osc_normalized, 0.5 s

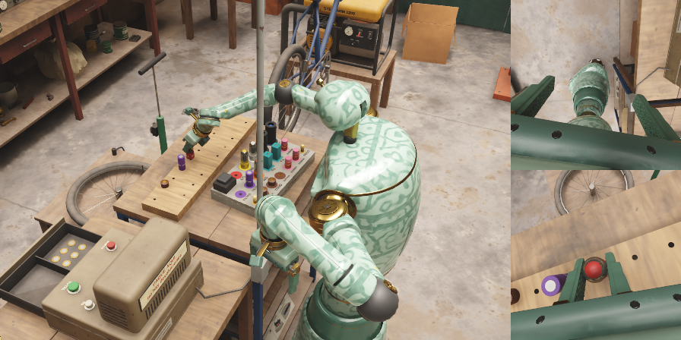R 702 -247 94, 53 -14 -84, -26 -97 0, 28. L 153 452 334, 0 -1 -100, 90 -43 0, 110. Base. Camera -83 1302 1390, 24 -73 -64, -95 -31 0

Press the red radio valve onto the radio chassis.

[-0.459, 0.120, 0.329, 0.002, 0.006, -0.354, 0.99, 0.000, 0.000, 0.000, 0.000, 0.000, 0.000, -1.00, 0.000, 0.000, 0.000]
